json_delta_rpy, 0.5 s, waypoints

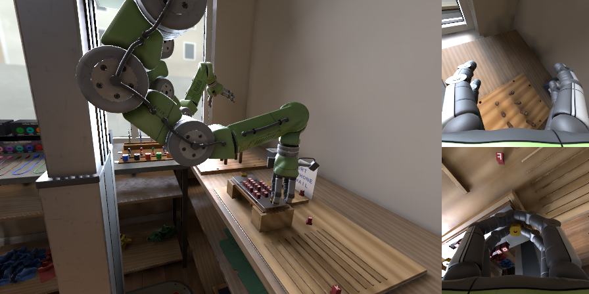R 423 -161 102, 0 0 -100, -50 -87 0, 0, tips 19 -7 143, 18 4 141, -18 17 146, -18 -18 146. L 499 572 352, 59 52 -62, 78 -57 26, 126, tips 18 74 147, 18 -74 147, -18 -74 147, -18 74 147. Base. Camera 26 -619 425, 36 89 -27, 93 -36 5

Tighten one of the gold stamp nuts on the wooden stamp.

{"right": {"position": {"x": -16.3, "y": -8.4, "z": 0.0}, "rotation": {"roll": 0.2, "pitch": -0.3, "yaw": -63.9}, "grip": 0.12, "thumb": {"thumb_x": 0.0, "thumb_y": -8.3, "thumb_z": 4.2}, "index": {"index_x": 0.0, "index_y": 10.3, "index_z": 6.4}, "middle": {"middle_x": 0.0, "middle_y": -3.6, "middle_z": 1.5}, "ring": {"ring_x": 0.0, "ring_y": 4.8, "ring_z": 0.6}}, "left": {"position": {"x": -0.1, "y": 0.6, "z": -0.2}, "rotation": {"roll": 0.0, "pitch": 0.2, "yaw": 0.0}}, "base": {"forward": 0.2, "left": 0.1, "turn_left": 0.0}}
